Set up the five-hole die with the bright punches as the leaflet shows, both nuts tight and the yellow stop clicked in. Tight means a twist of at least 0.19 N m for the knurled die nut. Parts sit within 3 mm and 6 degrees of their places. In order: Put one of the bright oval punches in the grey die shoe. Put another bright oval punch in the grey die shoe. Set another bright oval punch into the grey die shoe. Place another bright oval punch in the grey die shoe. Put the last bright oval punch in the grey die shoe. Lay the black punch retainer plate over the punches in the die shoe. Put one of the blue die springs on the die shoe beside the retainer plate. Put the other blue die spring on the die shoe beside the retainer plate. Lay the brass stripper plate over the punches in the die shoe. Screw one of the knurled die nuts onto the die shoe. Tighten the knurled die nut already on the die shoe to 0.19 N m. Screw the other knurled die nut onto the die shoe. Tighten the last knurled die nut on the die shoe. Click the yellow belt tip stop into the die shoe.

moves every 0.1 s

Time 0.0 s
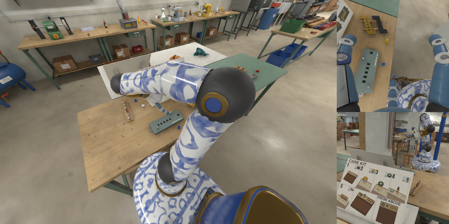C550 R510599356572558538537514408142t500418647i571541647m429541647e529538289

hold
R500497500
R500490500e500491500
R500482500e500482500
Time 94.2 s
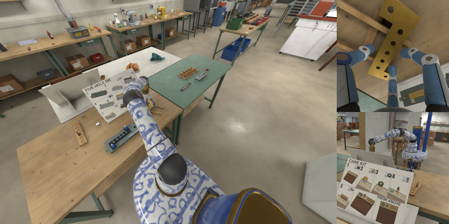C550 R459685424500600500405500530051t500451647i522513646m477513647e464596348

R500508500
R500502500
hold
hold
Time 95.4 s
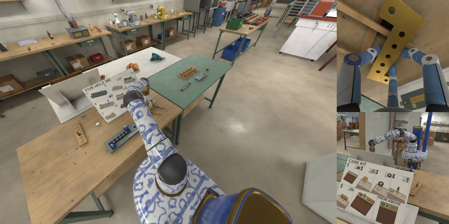C550 R459687424500600500405500530043t500465651i522514646m477514647e464597348

Rt500513498
Ri502498501m499498499
Ri501496501m499496499
Ri501494501m499493499
R500498500i500491499m500491498
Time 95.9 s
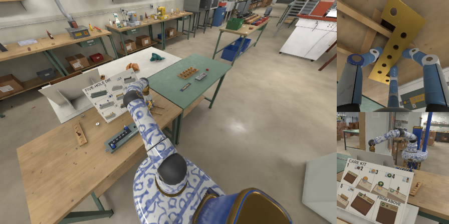C550 R459687424500600500405500530043t500468651i524516648m477516647e464597348

R499489499502500500500i499491498m501491498
R498477496504501501500
R491466483508503503500e484458470
R484460469512505505500e479444453
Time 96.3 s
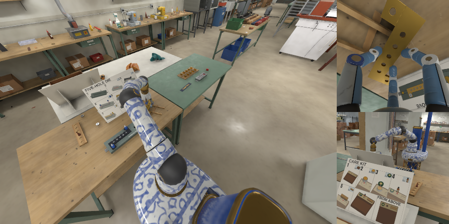C550 R457680421497600506405496532042t500467651i523514647m477514646e461588342

R477463456511507506500
R474470448508508506500
R472477445504509505500
R470482444500510504500e491472450
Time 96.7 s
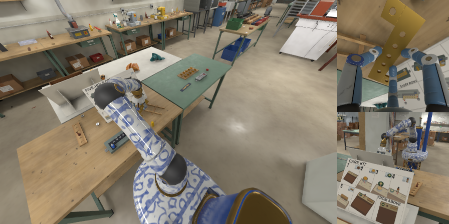C550 R447668402490597520410482540042t500467651i523514647m477514646e456566319

R468485444497510503500e491480453
R468488444496510503500e494484455
R468491443495510503500e496486458
R468494443494510502500e496491460
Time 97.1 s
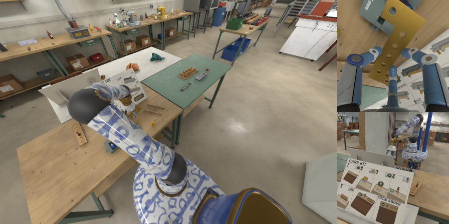C550 R434663379487598518418480554042t500466651i523513647m477514646e453558300

R467497444492509500500e492498463
R468501445490508497500
R470508449489507493500
R474515457490506492500
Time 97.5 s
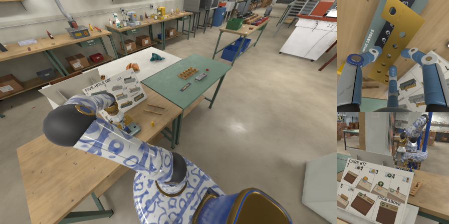C550 R421664356493599507425490565042t500466651i523513647m477514646e449559286

R483519473493503493500
R493519488496501496500
R499512497
R500504500
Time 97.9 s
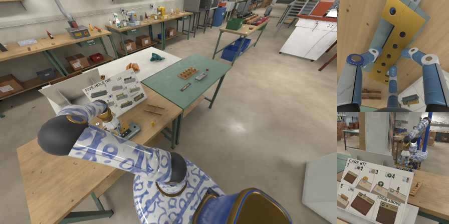C550 R417671348499600501426499568042t500467651i523513647m477514646e444565284

hold
R500499500
R500500500499500499500
R499503501496500497500
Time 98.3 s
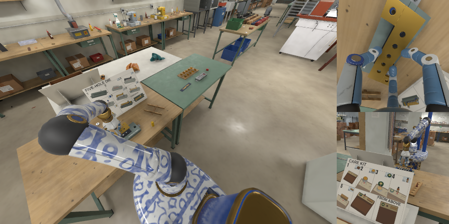C550 R417671348500600500426500568042t500467651i523513647m477514646e444565285

R498507502494500496500
R499508502495500497500e490513508
R500507501e494509503
Re498503501
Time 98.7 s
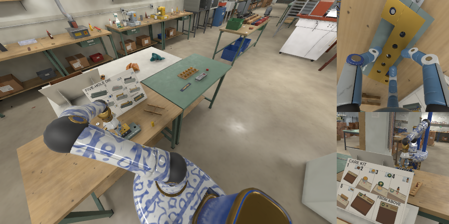C550 R417675349504600494426507567042t500467651i523514647m477514646e440570288

hold
hold
hold
R500503499
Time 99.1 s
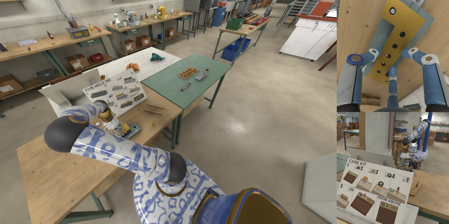C550 R416675349504600495426506567042t500467651i523514647m477514646e440570288

R500506500
R500508500
R500507500
R501504500
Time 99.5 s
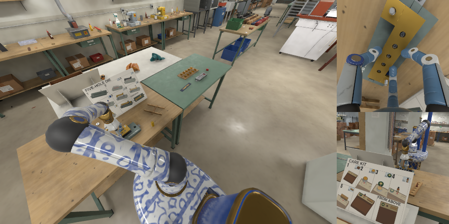C550 R416679349504600494426507567042t500467651i523514647m477514646e439571289

hold
hold
hold
hold
R500500500t500506499i500500499m500500501
